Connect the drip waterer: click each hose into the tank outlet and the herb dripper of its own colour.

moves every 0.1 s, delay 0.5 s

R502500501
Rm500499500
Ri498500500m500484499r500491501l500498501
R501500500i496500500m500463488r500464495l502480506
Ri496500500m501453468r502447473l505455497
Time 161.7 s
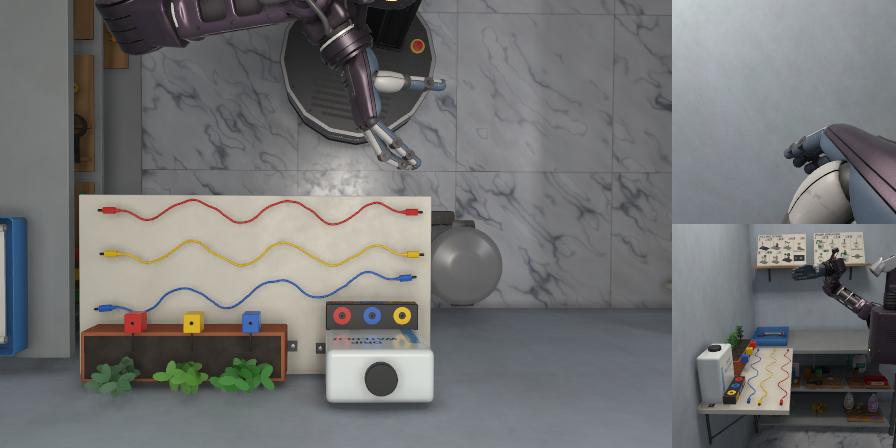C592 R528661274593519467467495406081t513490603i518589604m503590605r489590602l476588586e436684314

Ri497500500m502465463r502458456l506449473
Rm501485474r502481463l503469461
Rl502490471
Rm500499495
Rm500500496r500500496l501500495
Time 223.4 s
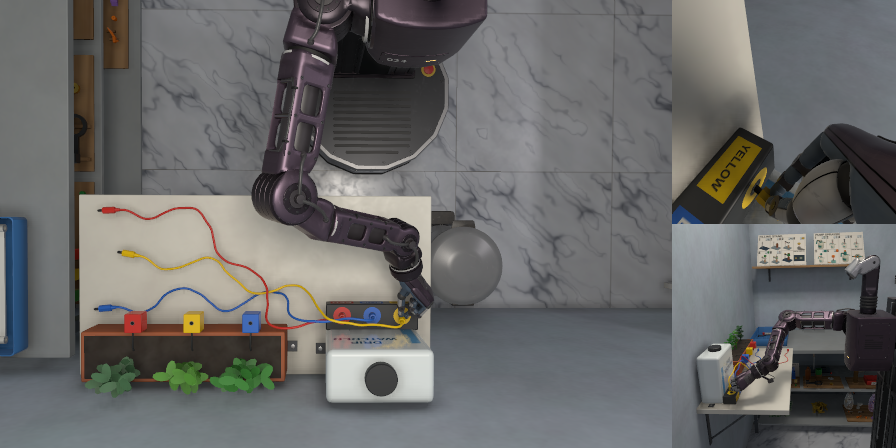C592 R541784194465548420593514467000t512533604i514545606m505537556r492534550l482534545e482721254

R501498500500500500500t500492500i499511500m500500502
R501498500t500495500i499509500m500500502r500500502
Rl500500501
Ri500501500
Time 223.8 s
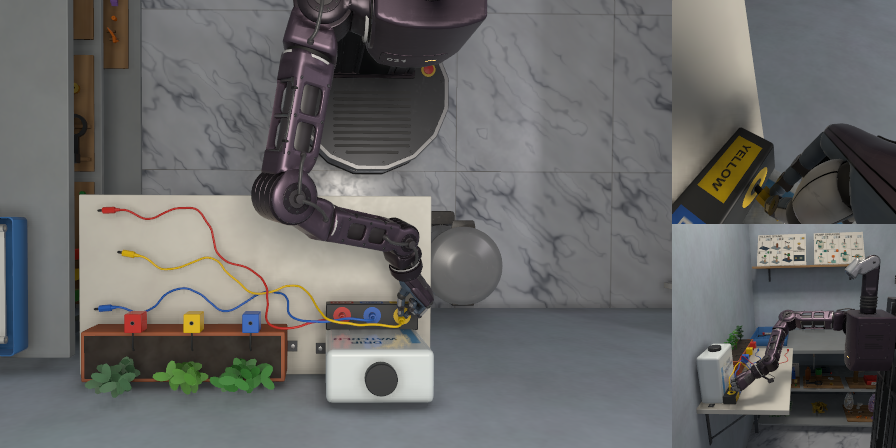C592 R541784194464548420593514467000t513532604i514545606m505537558r492534551l482534546e482721254

Ri500499500
R501497500500502500500
R501493499500503500500
R501491499500504500500
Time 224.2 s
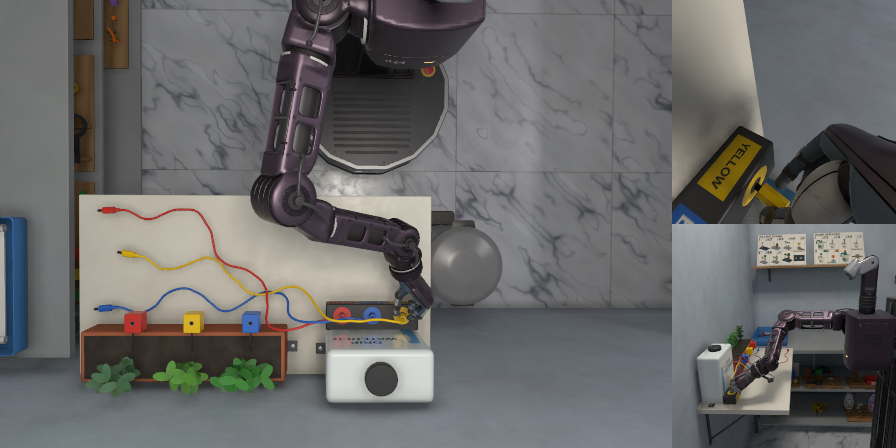C592 R540783194464548420593514467011t512523604i513556605m505537562r492534555l482533549e482720253

R500491499499504500500
R500492499499504501500
R500495499
R501497500500501500500
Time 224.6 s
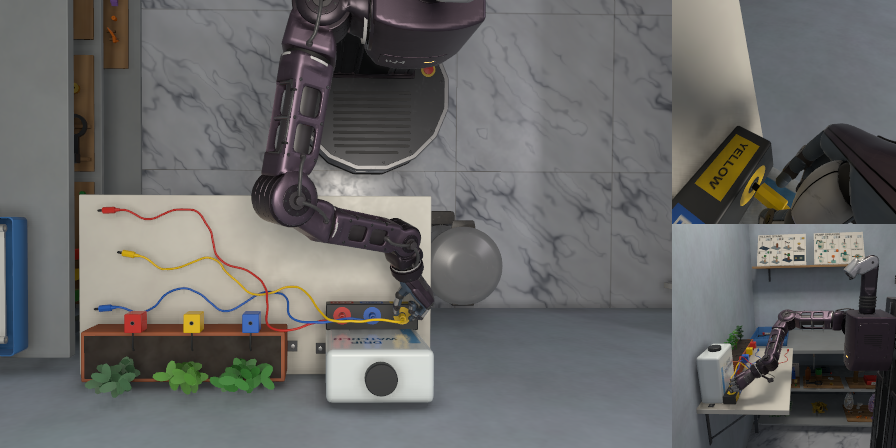C592 R541783193463549421593514465012t513522605i513557605m505537563r492534556l482533550e482720253

hold
hold
hold
R499500501t500505500i500495500
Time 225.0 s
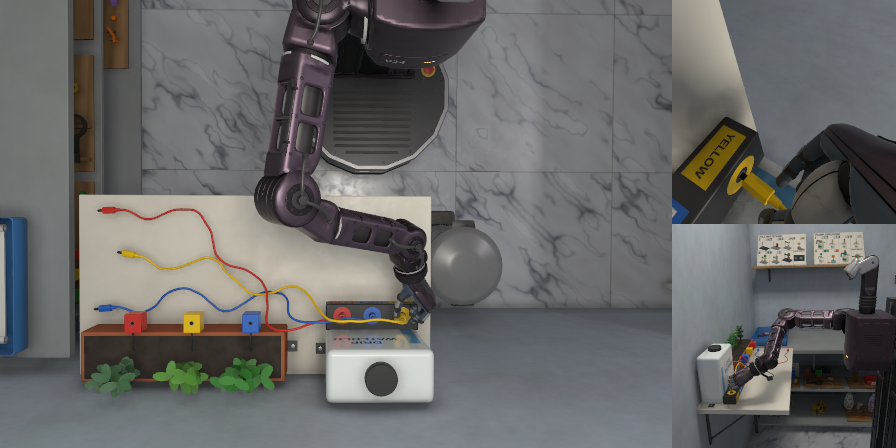C592 R540779193458548423591514460012t513522605i513557605m505537563r492534556l482533550e483718253

R497500501
Rt500505500i500495500
Rt500505500i501494500
R501499500t500505500i500499500
Rt500503499i501495499
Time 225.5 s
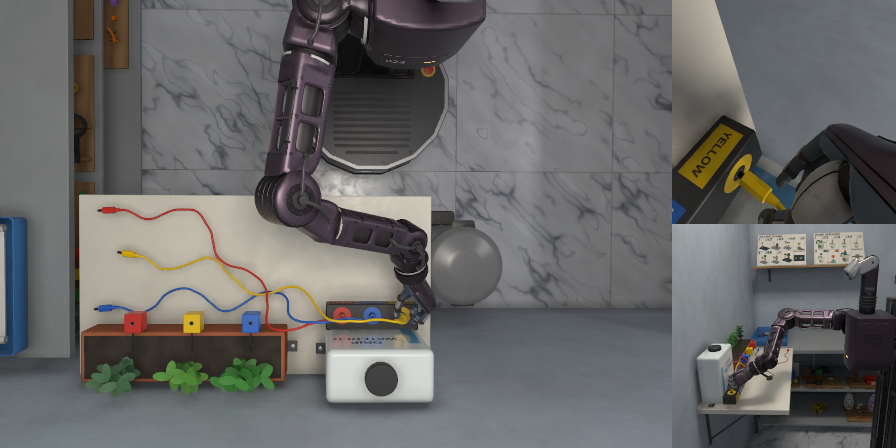C592 R540779192458548423591514460012t513522605i513556605m505537563r492534556l482533550e484718253

Rt501512496i502486495m500500498r500500498l501500499
Rt501516494i503482493m500500497l501500498
R502501502t501512496i502487495r500500497
R503504502m500500497l501500498
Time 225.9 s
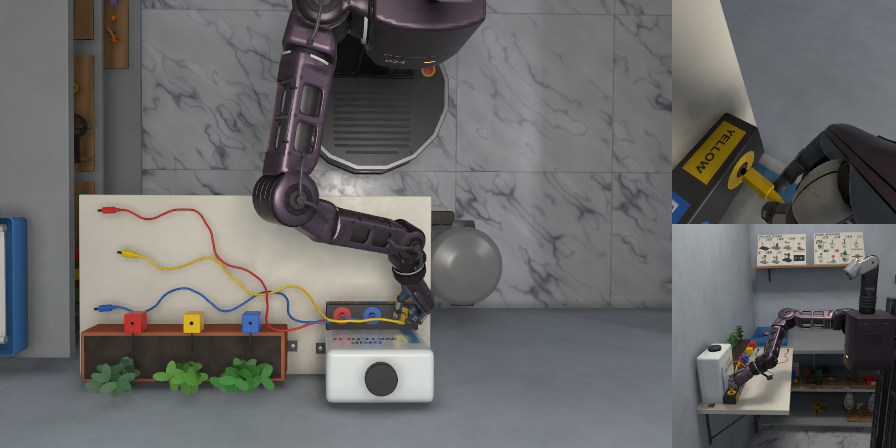C592 R539779192458548423591514460003t513529605i513551606m505537563r492534556l482533550e483718253

R502507501t501513495i502486495r500500498l500500498
R500510501t502516493i503483493m500500497r500500498l500500498
R499513501t503519492i504481491r500500498l500500498
R498515500t503520491i504479490m500500497r500500498
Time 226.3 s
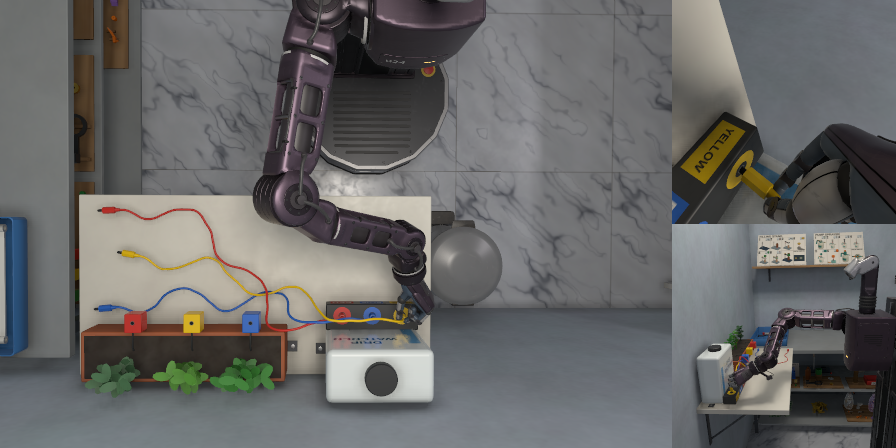C592 R539779192458548423591514460000t513532604i513547605m505537560r492534554l482533548e483718253

R496517500t504521491i504478489r500500498l500501498
R496518500t505523489i505476488m500500498r500500498
Rt504522490i505477488m500500498
Rt504521491i504478489m500500498r499501499l500501499
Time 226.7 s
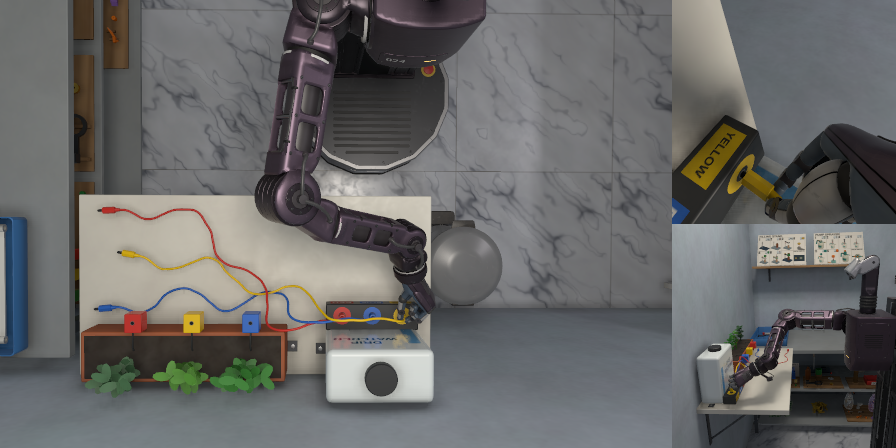C592 R540780192459547422591513460000t512532604i514547605m505537557r492534551l482533546e483719253

R495514499
Rt504519492i504479490m500501499r500501499
Rt504518492i504480491r500501499
R496511499t504517493i504481491e501500500
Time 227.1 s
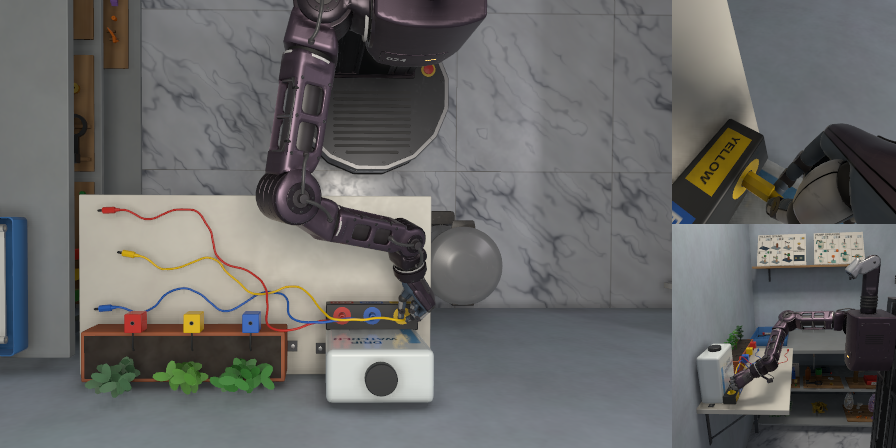C592 R540781193459546421591512460000t511533604i513547605m505537555r492534549l482534544e483721253

R497506500t504516494i504481492r500501499e504496499
R499502500i504482492
R500499501t503515494
R500497501i503482493
R501496501
hold
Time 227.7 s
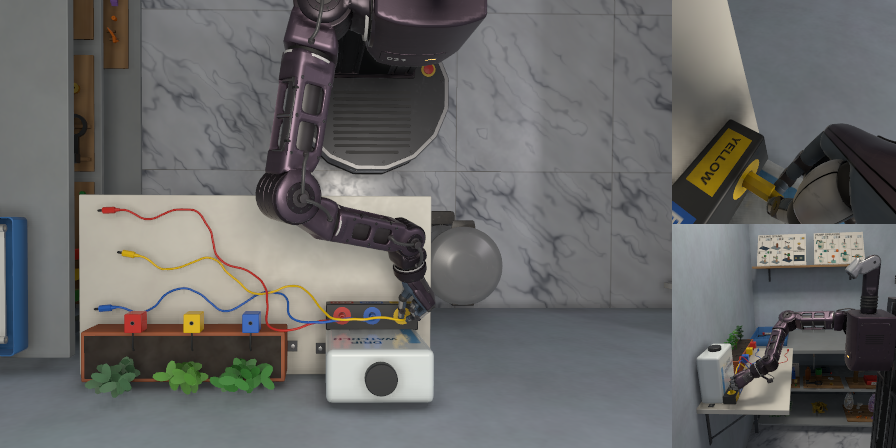C592 R540781193459547422591512460000t511533603i513548605m505538553r492535547l482535543e483721253

hold
hold
hold
R500500503
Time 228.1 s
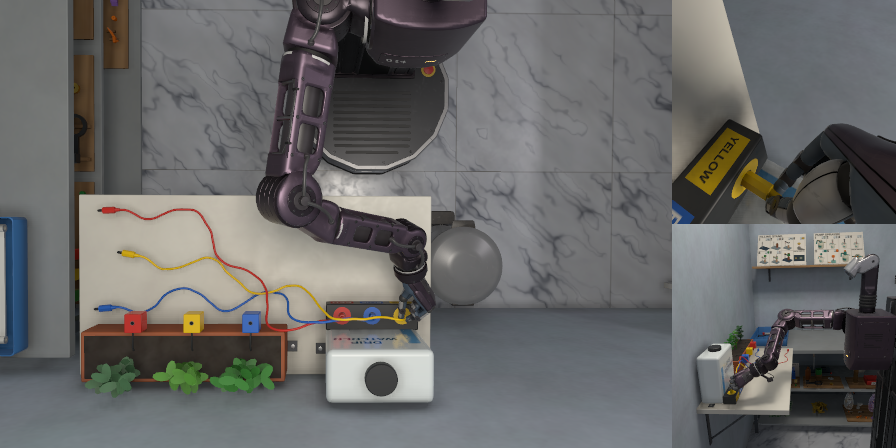C592 R540781193459548423591514460000t512533604i514548605m505538553r492536547l482535543e484719253

R500499503
R500498503t497515494
R500497503
hold
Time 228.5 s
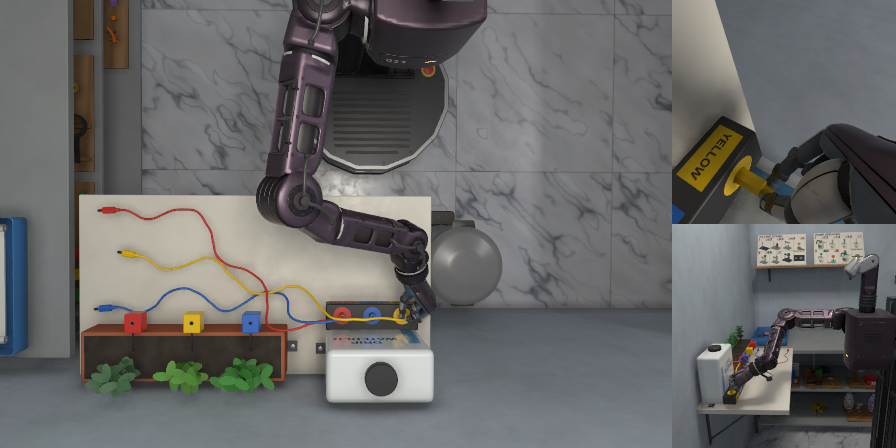C592 R541779192458547422591513460000t517532604i521548606m505538553r492536547l482535543e484718253

hold
R501499503
Rt496509496i494487494m500499502r500500501l500500501
R504497508t495497499i493498497m500498506r500499505l501498503
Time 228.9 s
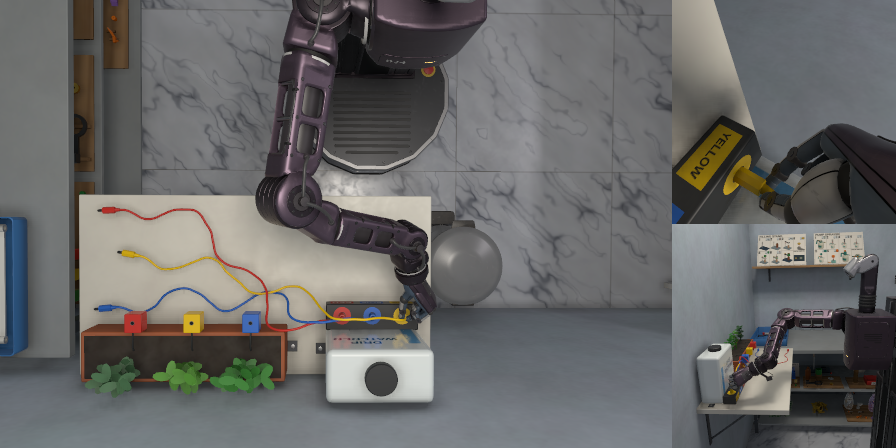C592 R541779192459548423591513460000t518533604i522548606m505538553r492536547l482535543e484718253

R506492513t495489500i493508499m500499505l501498506
R510487518t496487501i496512500m500499506r500499506
R511485522t498490501i497511501m500500505r500499504
R511481526i499504500m500500502
R509478530t500499500m500501502l500500501e503482501
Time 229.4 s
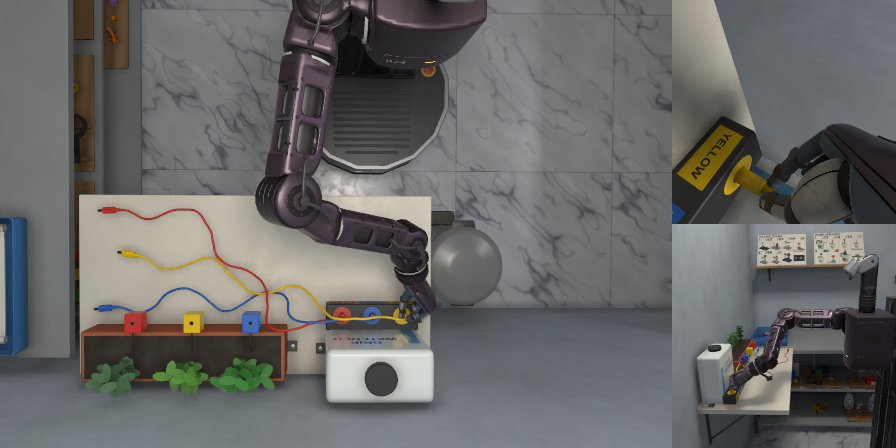C592 R541779193458548423590513460000t517533604i518548606m505537554r492536548l482535544e484718253

R506475533r500500501e502479502
R504473536e500479503
R502471537e503471505
R501471537e508464507
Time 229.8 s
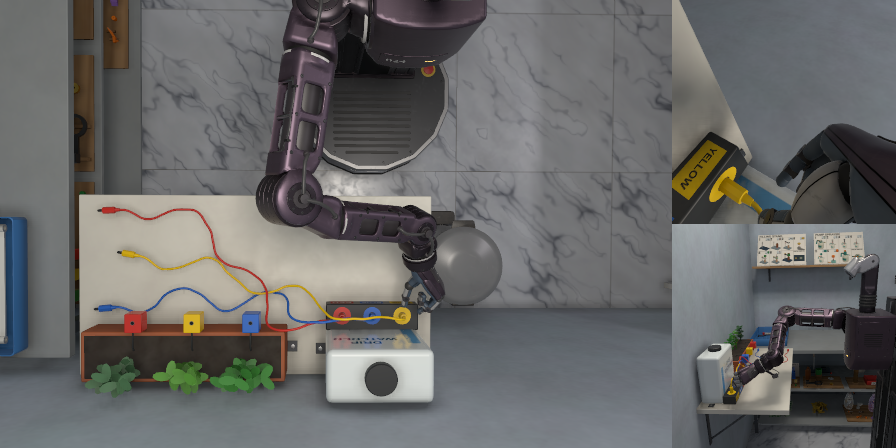C592 R544774200459548423591514460014t513521604i513558605m505536562r492534554l483533549e484715253

R501477530e507472506
R501485520e506479505
R500493510
hold
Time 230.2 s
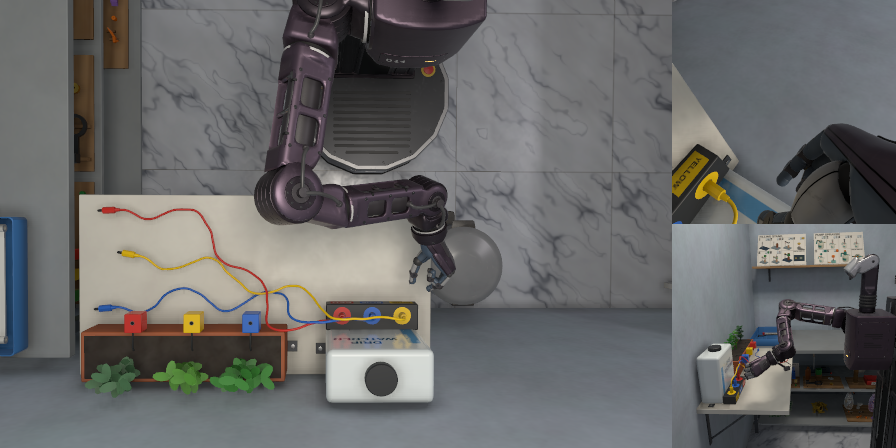C592 R546763214459548423591514460015t513521604i513558605m506537563r492534555l482533550e485707254

hold
R501499500
hold
B500496500
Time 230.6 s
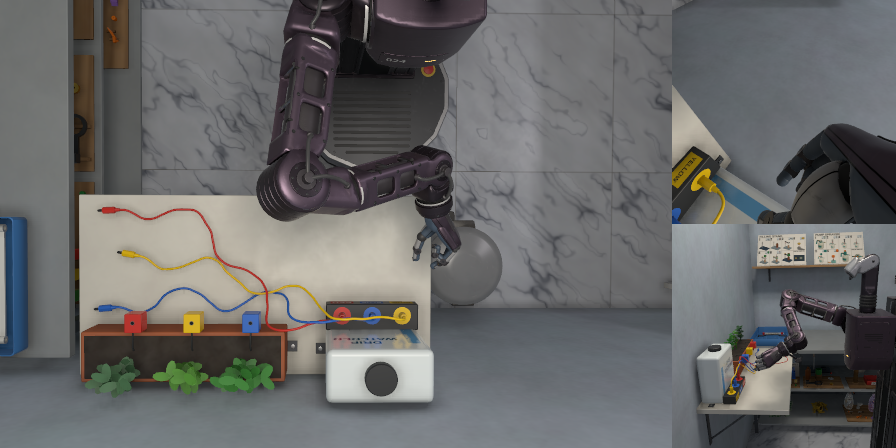C592 R547755225459548423591514460015t513521604i513558605m506537563r492534555l482533550e487695256

B500486500
B500471500
B501458500
B501450500
B501449500
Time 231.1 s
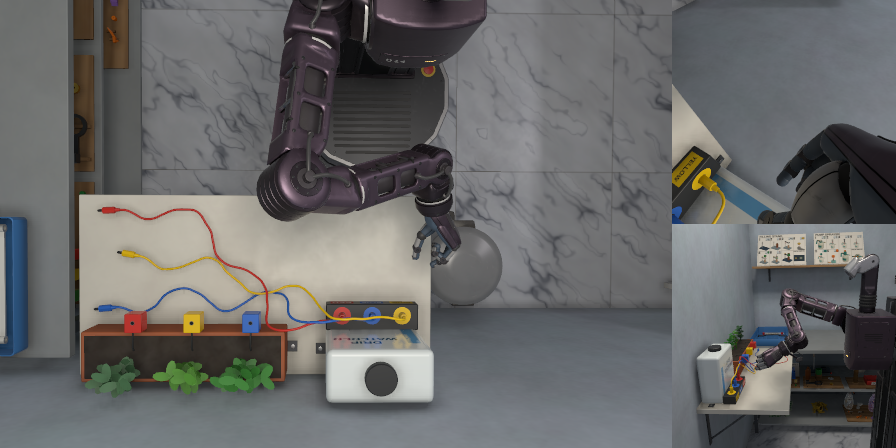C592 R546754225458548423591514460015t513521604i513558605m506537563r492534555l482533550e487694257

B500452500
B500460501
B500473501
R504500501 B501489500
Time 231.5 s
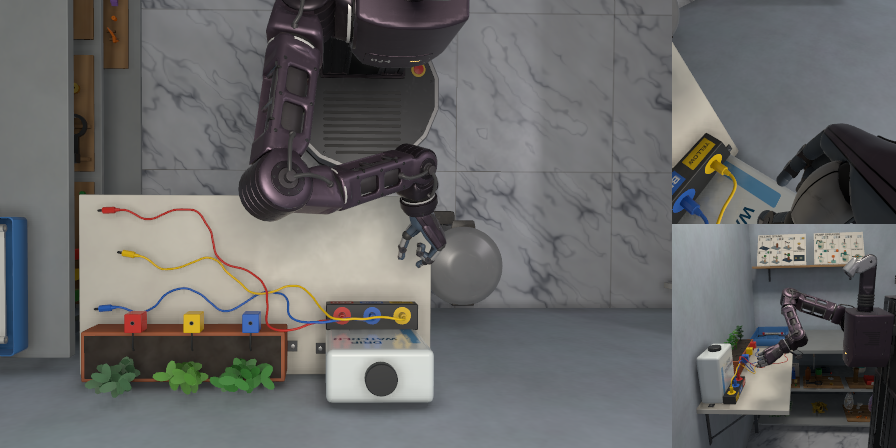C592 R536754225458548423590514460015t513521604i513558605m506537563r492534555l482533550e476694257

hold
hold
hold
hold
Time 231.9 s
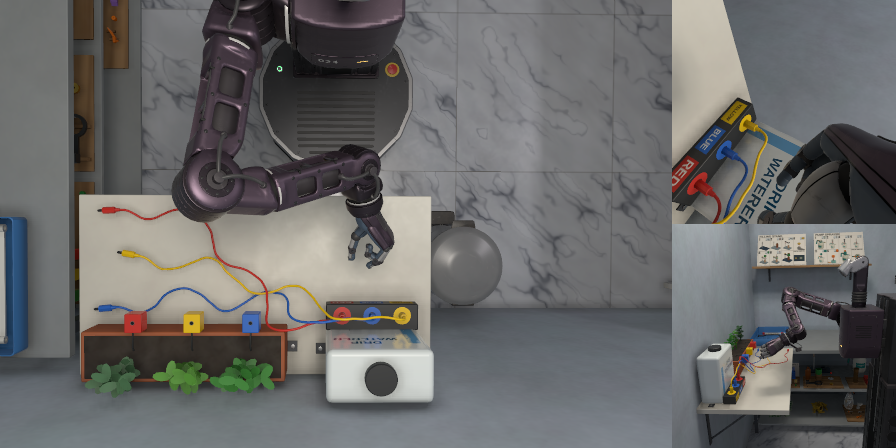C592 R514754225459548423591514460015t513521604i513558605m506537563r492534555l482533550e456694256

hold
hold
hold
R490502500500502499500t500497500i500503500e497491504
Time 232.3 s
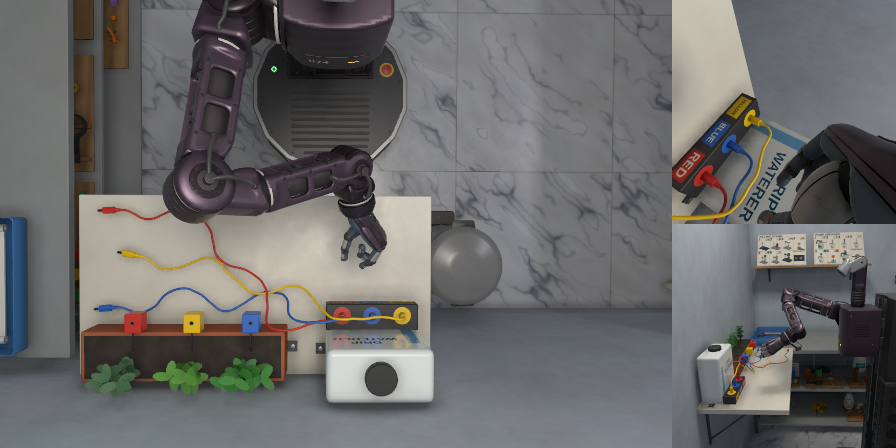C592 R513755225458548423591514460015t513521604i513558605m506537563r492534555l482533550e453694256

R475504499501505498500e491483508
R460505498501508497500e479486509
R451507497502510496500e467496509
R448507497502510495500e458503511
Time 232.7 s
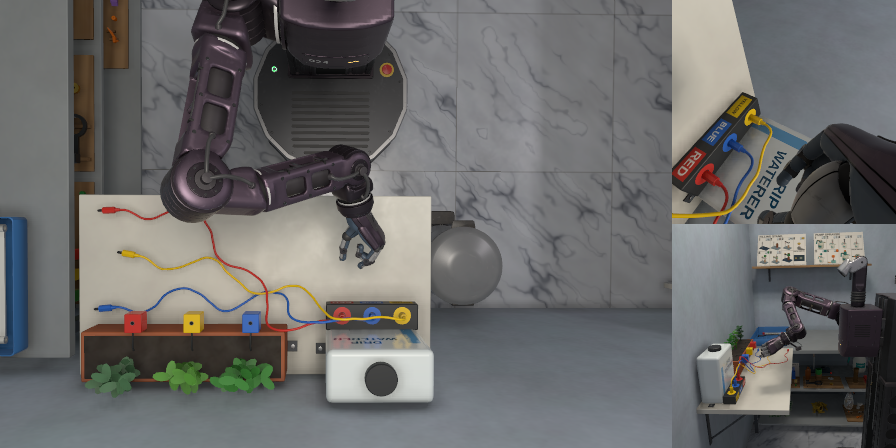C592 R512754225458548423591514460015t513521604i513558605m506537563r492534555l482533550e453694256

R447506497502511496500e454507514
R447504498502511496500e451512518
R448502499501511496500e452510522
R447501500501511496500e451509528
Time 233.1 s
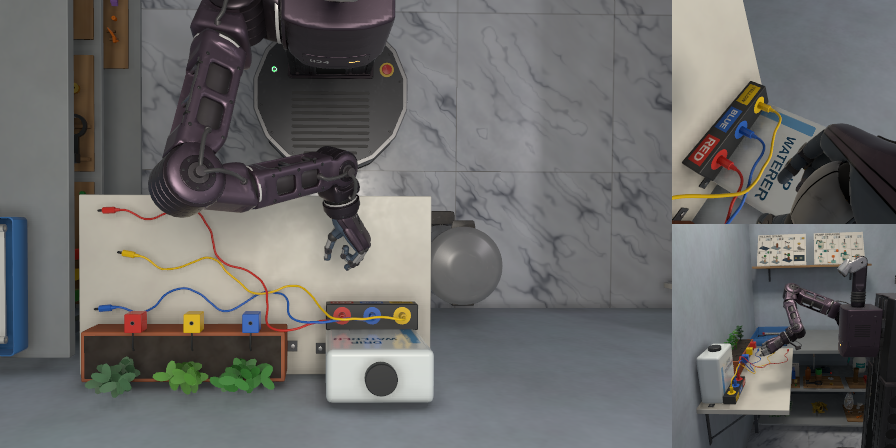C592 R502756224455550426588512454019t512518604i513561605m505537563r492534555l482533550e448689259

R447500500502511496500e448517534
R447499500502510496500e446527540
R447499500501510496500e450532544
R446499499501511496500e459530545
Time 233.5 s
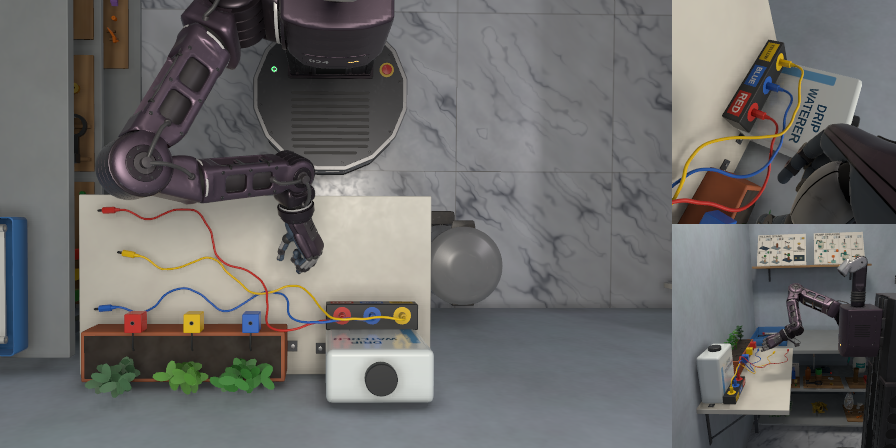C592 R476759223447556436580507440019t512518604i513561605m505537563r492534555l482533550e424693267

R446499499502511496500e467526545
R447499499502511496500e475521542
R446500498501511496500e479519541
R447503494501511495500
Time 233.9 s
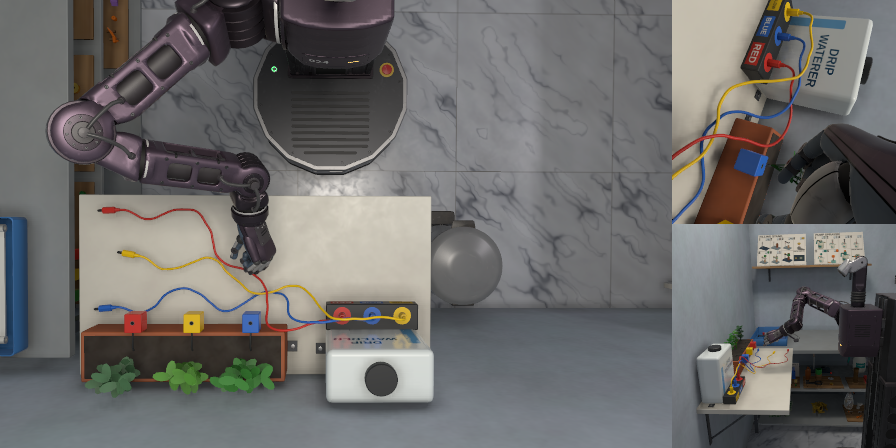C592 R456759223443560445572504430019t512518604i513561605m505537563r492534555l482533550e407699278

R448506489501511495500
R452510482502511496500
R455514476502511496500
R459517471501511496500
